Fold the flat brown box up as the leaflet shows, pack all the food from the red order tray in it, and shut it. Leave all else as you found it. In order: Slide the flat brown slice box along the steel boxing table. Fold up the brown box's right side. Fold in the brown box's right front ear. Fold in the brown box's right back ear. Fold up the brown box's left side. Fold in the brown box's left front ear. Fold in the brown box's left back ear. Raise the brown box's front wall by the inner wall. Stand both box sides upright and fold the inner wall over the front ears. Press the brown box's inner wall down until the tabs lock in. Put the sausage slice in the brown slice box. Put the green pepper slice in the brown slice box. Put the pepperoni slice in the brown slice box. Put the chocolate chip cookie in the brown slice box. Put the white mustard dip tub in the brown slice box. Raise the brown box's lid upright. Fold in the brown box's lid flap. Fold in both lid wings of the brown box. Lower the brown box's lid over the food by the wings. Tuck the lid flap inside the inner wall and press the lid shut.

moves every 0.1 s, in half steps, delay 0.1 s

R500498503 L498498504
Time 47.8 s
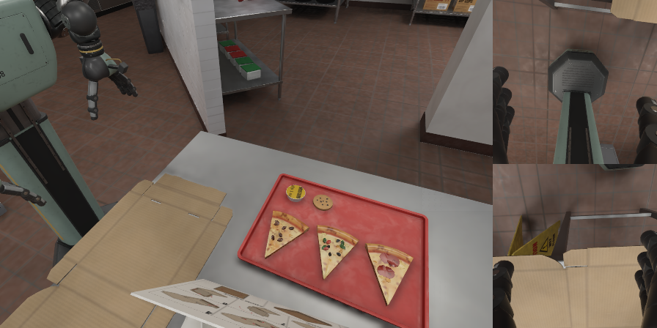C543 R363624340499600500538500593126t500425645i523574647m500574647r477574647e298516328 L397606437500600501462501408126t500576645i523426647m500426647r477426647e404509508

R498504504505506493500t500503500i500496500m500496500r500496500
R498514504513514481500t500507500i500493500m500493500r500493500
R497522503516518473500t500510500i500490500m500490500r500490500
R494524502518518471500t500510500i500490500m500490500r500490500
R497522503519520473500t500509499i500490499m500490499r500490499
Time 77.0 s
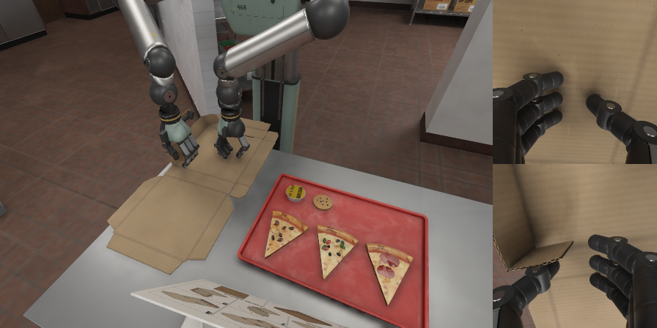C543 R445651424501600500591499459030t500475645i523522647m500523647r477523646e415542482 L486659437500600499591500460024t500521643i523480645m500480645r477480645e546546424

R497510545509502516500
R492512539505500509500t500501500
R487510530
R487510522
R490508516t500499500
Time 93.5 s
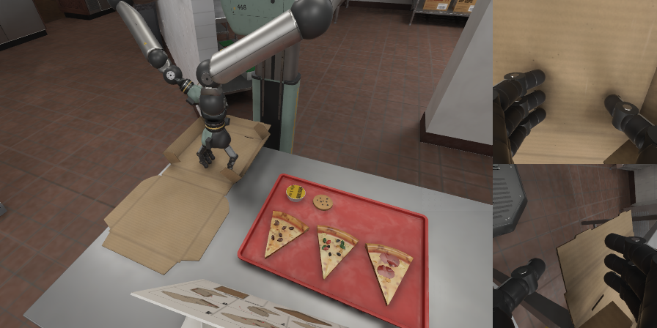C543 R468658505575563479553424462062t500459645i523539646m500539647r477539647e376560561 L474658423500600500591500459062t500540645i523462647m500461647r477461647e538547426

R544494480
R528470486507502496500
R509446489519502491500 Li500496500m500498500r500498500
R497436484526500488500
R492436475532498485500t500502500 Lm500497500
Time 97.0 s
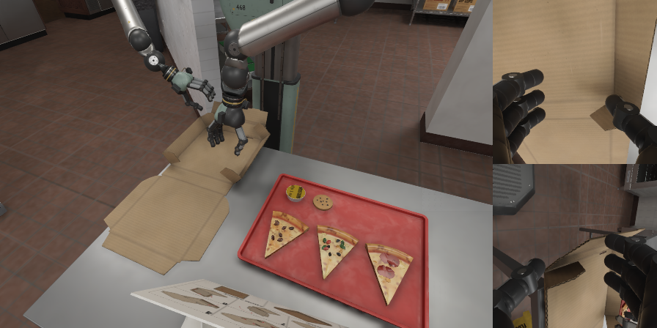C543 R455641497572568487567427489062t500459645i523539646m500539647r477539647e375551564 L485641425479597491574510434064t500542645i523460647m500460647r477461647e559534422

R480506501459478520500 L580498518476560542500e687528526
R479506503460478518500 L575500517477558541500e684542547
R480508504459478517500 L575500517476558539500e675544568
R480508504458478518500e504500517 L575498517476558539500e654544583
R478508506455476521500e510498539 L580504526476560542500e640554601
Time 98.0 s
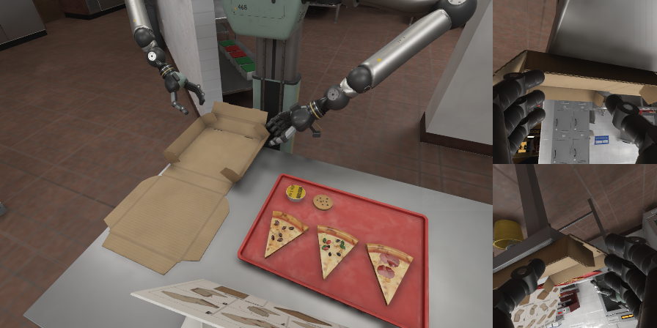C543 R443645498559568456572481567062t500459645i523539646m500539647r477539647e379549585 L522644443423563508486496401063t500541645i523461647m500461647r477461647e635552452

R505528493468482515500 L528536571
R524534487479488510500 L528534566
R521524490488494505500 L520522541
hold
R501500502
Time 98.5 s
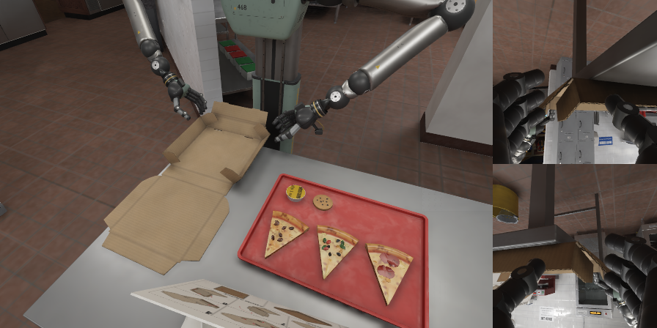C543 R445652495558563448564504577062t500459645i523539646m500539647r477539647e378552581 L528652458423563508486496401063t500541645i523461647m500461647r477461647e639555458

L500498503
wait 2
L501500502
R501498504
hold
R500500503
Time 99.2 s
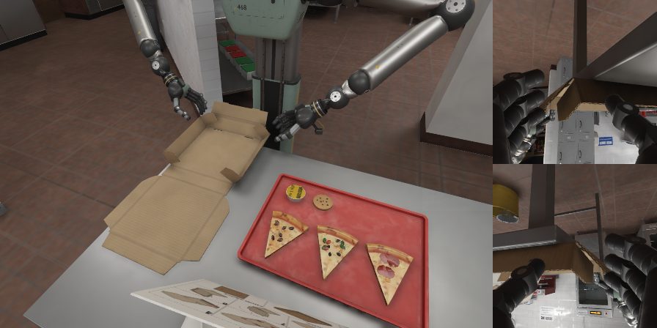C543 R445652495558563448564504577062t500459645i523539646m500539647r477539647e378552581 L528652458423563509486496401063t500541645i523461647m500461647r477461647e639555458

hold
hold
R519506497e499512490 L485506510
R536512493e497522479 L470512518e478526477
R539510490 L465510517
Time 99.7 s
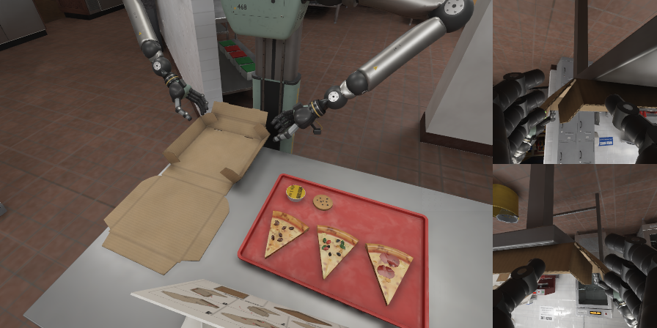C543 R448653495558563448564504577062t500459645i523539646m500539647r477539647e378553580 L525653459423563509486496401063t500541645i523461647m500461647r477461647e638555457

R535502485500502500500 L468504518
R532500488 L469498516
R533500490 L469498516
R532498488500500500500 L471496515503500500500t500499500
R531496487504502499500 L474496512507498496500
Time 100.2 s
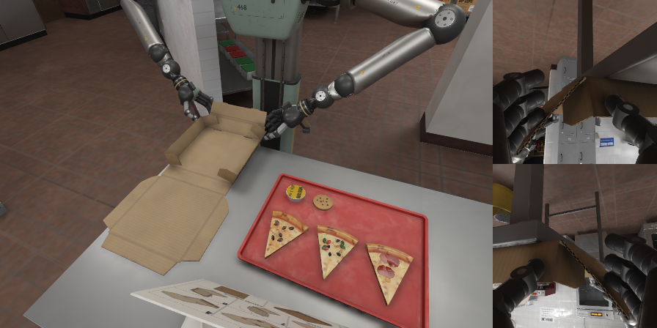C543 R456654491558563448565503576062t500459645i523539646m500539647r477539647e377558573 L517654463423563509486497401064t500542645i523461647m500461647r477461647e633561451

R521492487516504494500 L480492507516496491500r500501500
R511490488528508489500 L484488500525492486500t500498500
R508488488534508487500t500503501 L486488499531490484500t500498500
R508488491534508487500 L487488498532492482500t500494500i500502500m500502500r500502500
R506488489534508487500t500504501 L489488496532492482500t500490500i500504500m500504500r500504500
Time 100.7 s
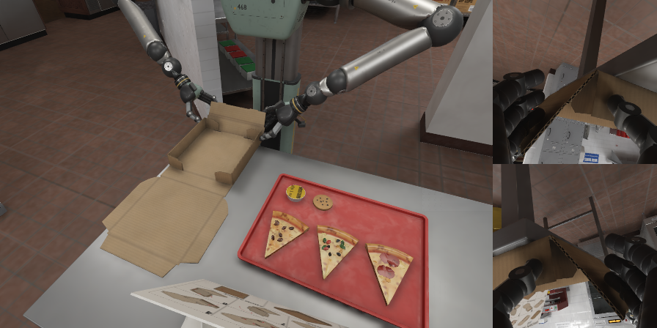C543 R459652488558569457571484569064t500457645i523539646m500539647r477539647e376559568 L513652463429569515495517402065t500544645i523461647m500461647r477461647e628561447

R506490489535508485500 L489490496534492484500t500488499i500506499m500506499r500505499e467488468
R506490489535508485500t500505500e495492451 L489490499534492484500t500491499i500504499m500504499
R506490489535508485500 L489488499534492484500i500503500m500503500r500504500
R506490489535508485500 L489488499534492484500t500494500
R506488489535508485500t500505500 L489488499534492484500t500495500r500502500
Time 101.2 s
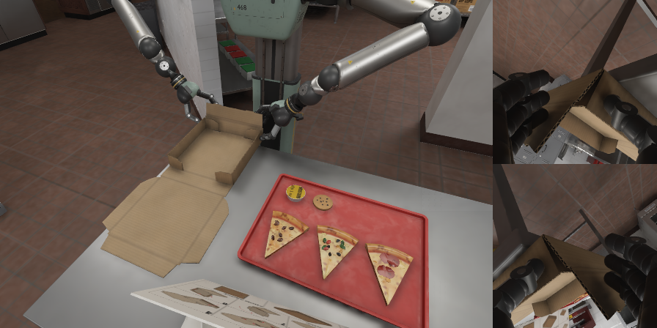C543 R459649486562573472574456551063t500458645i523539646m500539647r477539647e375557559 L511650461438573529510544411056t500539644i523466646m500466646r477465646e622558440

R508488491534508487500 L487488498534492484500t500496500
R508488491532508485500 L487488498534490484500
R506490489531514484500 L489490499531486487500t500497500i500499500m500499500
R506492489527520485500t500506500 L489492499528480489500
R509494492525524492500 L487494501522476486500r500500501
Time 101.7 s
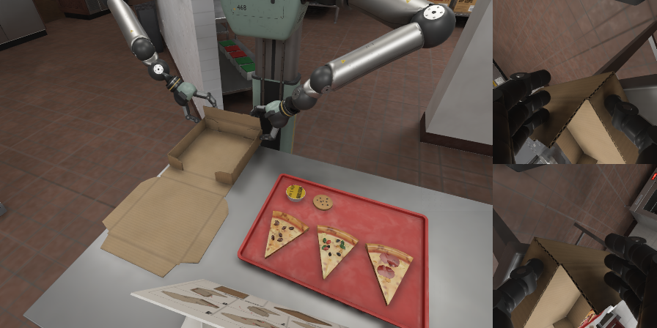C543 R459647483568572486573436525063t500458645i523539646m500539647r477539647e375556550 L509647460445572542529564429056t500540645i523467647m500467646r477465646e615557436

R509496492523524499500t500507500 L486494499517472483500
R511498491521526503500 L486496499513472481500t500496500r500501500
R511498491522526507500 L486498499509472479500
R513498491523526512500e503492463 L484500500505474475500e466492479
R513500491522524516500t500508499 L483502502502476472500
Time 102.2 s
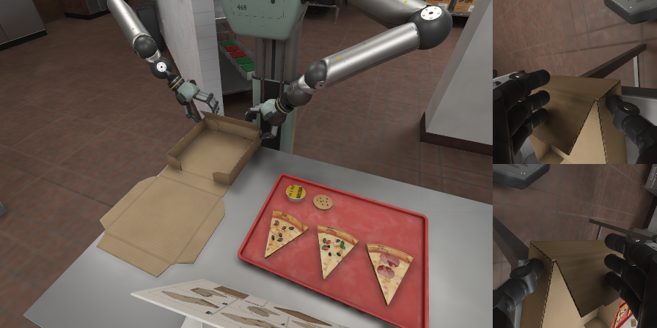C543 R460647481562577485577437493063t500458645i523539646m500539647r477539647e376557547 L507647459448577537556563447058t500542645i523466647m500466646r477464646e613558434

R513502491523520520500 L483504502499478469500
R513502491525518520500t500509499 L486504502501482467500
R511502491527514519500r500499500 L486504502504486468500r500501500
R511502491529510515500t500510499 L486504502508490467500
R508502491532504509500 L490504501514496467500
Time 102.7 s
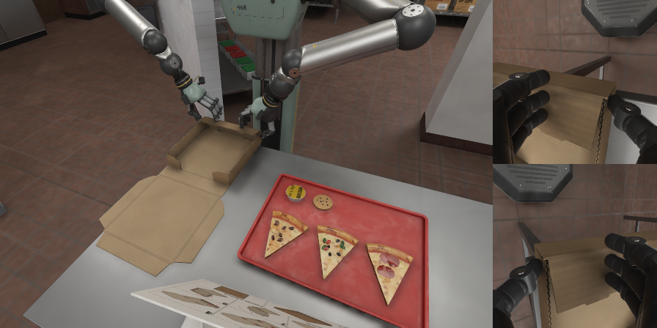C543 R461648479545589496584456468064t500457645i523539646m500539647r477540646e379555531 L504648458467589531579544458060t500543645i523466647m500466646r477464646e598555427

R506502492537498503500 L492504499522502470500
R505502490538494498500t500511499 L492506499526504472500
R505502490539494496500r500498500 L493504498527506474500
R505502490537492494500 L493504498530508477500
R505502493533492492500t500511499 L494504500529508478500e419502496
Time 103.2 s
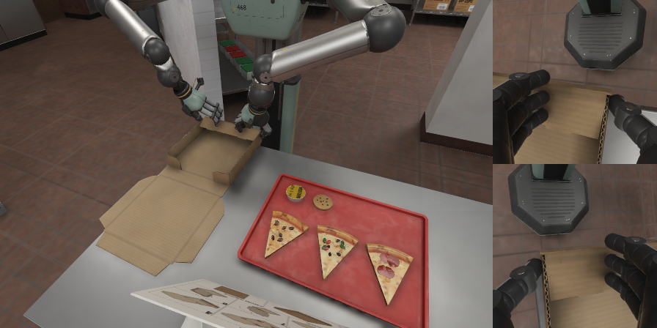C543 R461649477544586526586469459063t500458645i523539646m500539647r477539646e387554512 L503649457491586550588531463060t500544645i523466647m500466646r477464646e579554422

R505500496520496496500 L494502502518504487500
R506498498507498499500r500499501 L495502504506502495500
Rt500512499 L500500506
R506498500
R503496500t500506500i500498500m500498500r500498501
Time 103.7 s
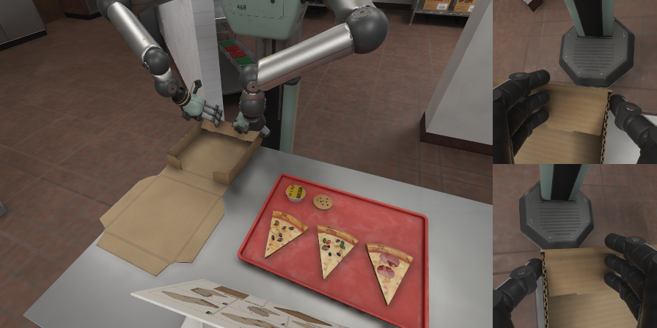C543 R462649477545581538586472458063t500458645i523539646m500539647r477539647e392555504 L502649457499581559589527463061t500544645i523466647m500466646r477465646e569554421

R493480504494502502500t500501500i500495500m500495500r500494500
R481462509485502505500i500491500m500491500r500491500
R485450507467490510500t500500499i500489500m500489500r500489500e467454539
R501452504450470519500t500508499i500497499m500497499r500497499e481446521
R521466500450444525500t500523496i500492498m500492498r500492498e513452475
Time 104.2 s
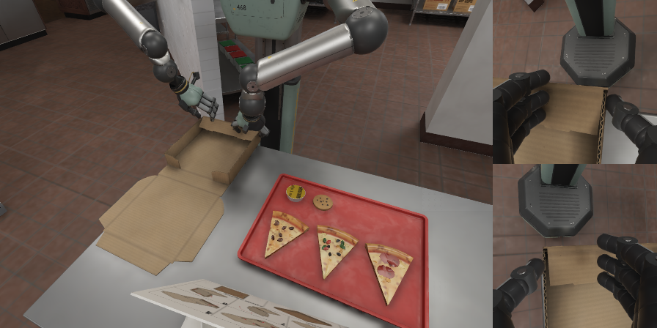C543 R459642477538589525590470468053t500459645i523530647m500530647r477530647e387549511 L502649457499581559589528463058t500541645i523466647m500466646r477462646e569554421

R533488498460426527500t500501500i500499500m500498500r500498500e544462435
R537500497465416533500t500499501i500497501m500497501r500497501e564464412 Lt500497500
R538502498465414533500t500497501
R537502503467414532500t500504500e585466418
R535500504467416532500t500505500e604450418
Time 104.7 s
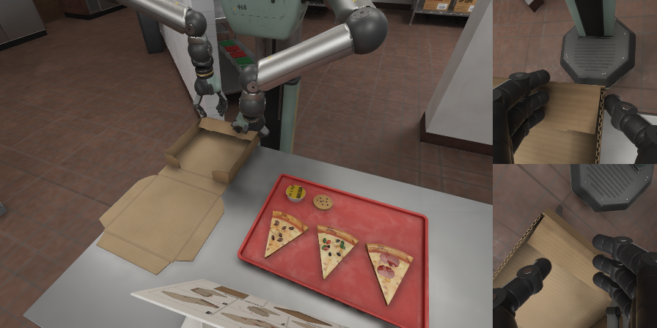C543 R467639476503600503590496544042t500466645i523526647m500526647r477526647e399539496 L502649457499581559589528463056t500539645i523466647m500466646r477460646e569554421

R534506505467420532500e609464424
R530512504470428529500t500506499i500496499m500496499r500496499e607478437
R520530504476448521500t500516496i500491498m500491498r500491498e600494450
R511544504483472514500t500501501i500501500m500501500r500501500e575520464
R504532505491490505500e535526483
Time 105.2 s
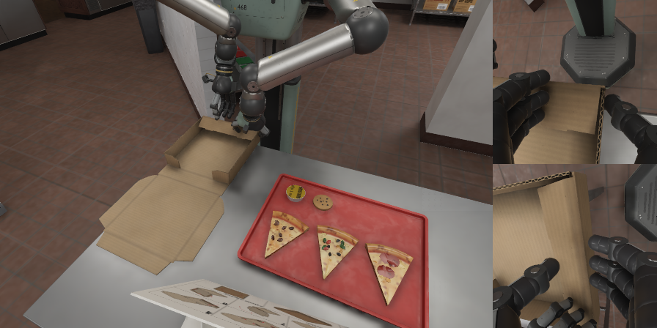C543 R473644476486595472544532584026t500478643i523521646m500521646r477521646e427531477 L502649457499581559589528463057t500540645i523466647m500466646r477460646e569554421

R500512503t500494502e503514497
R497500503500500500500
hold
hold
R493504504507500496500
